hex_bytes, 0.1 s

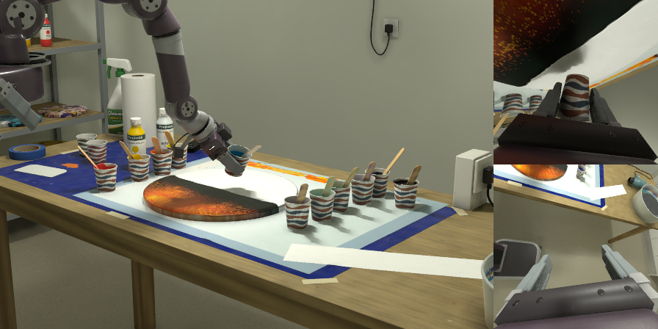R -404 306 1324, 56 77 31, 80 -40 -46, 94. L -30 545 1967, 59 73 36, -11 -36 92, 53. Camera 1405, 0 27 96, 100 1 0

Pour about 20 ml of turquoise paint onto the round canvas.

8008008008008008000008728E28447C283484A75A
